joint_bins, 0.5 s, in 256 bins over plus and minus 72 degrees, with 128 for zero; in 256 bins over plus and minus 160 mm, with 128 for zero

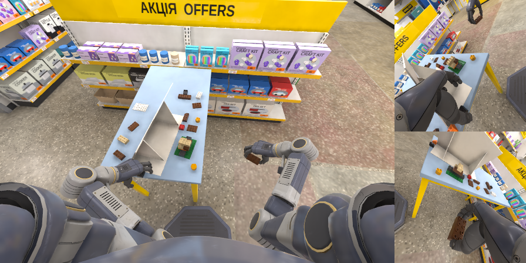R joints 28 7 6 92 36 -97 -85, 391 -283 844, 1 -1 -100, 57 82 0, 57, tips 15 11 125, 24 83 125, 7 84 125, -10 43 56, -22 42 51. L joints 74 -19 -24 122 31 -106 -88, 280 242 893, 0 0 -100, -71 70 0, 75, tips 15 -1 124, 24 -92 125, 7 -92 125, -10 -40 66, -21 -39 59. Torso joints 664. Base. Head 0 56. Camera 103 0 1513, 56 0 -83, 0 -100 0

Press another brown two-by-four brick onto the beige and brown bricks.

128 128 128 128 128 128 128 113 128 128 128 128 128 128 128 128 128 128 128 128 128 128 128 128 128 128 128 128 128 128 200 128 128 128 128 128 128 128 128 128 128 128 128 128 128 128 128 128 132 127 128 128
